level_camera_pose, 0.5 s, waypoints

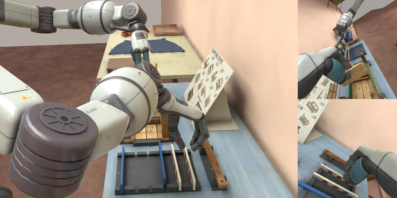R 103 520 901, 6 100 -1, 100 -6 4, 14, tips 22 41 153, 30 75 155, 6 75 154. L -43 414 1258, 4 99 -14, -28 15 95, 2, tips 21 -47 153, 30 -69 154, 5 -69 154. Base. Camera 623, -1 38 92, 100 3 0
R526630475506600499600494504014t500500500i500500500m500500500 L489604564504599486472515595002t500500500i500500500m500500500 B500500500

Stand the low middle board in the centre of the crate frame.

R527637468506600500600494504013m500499500 L492618552500599486496514599000t502485495i500509497m501504498
